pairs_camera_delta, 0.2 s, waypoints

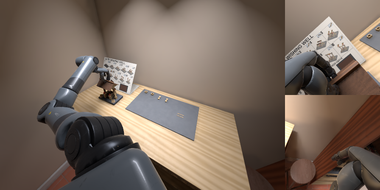R 563 251 104, 0 78 63, 87 -32 39, 96, tips 17 -13 122, 29 106 123, 6 107 125, -18 107 121. L -299 -120 790, 1 73 68, -51 59 -63, 10, tips 17 -32 124, 25 -59 125, 6 -59 124, -14 -42 56. Base. Head 60 39. Camera 1400, 0 -78 -63

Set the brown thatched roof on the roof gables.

R: position x=+0 y=+0 z=+0 | L: position x=+0 y=+0 z=+0 grip=+5 thumb thumb_x=+0 thumb_y=+3 thumb_z=+0 index index_x=+1 index_y=-4 index_z=+0 middle middle_x=+0 middle_y=-4 middle_z=+0 ring ring_x=+0 ring_y=+0 ring_z=+1 | base forward=+0 left=+0 turn_left=+0.0
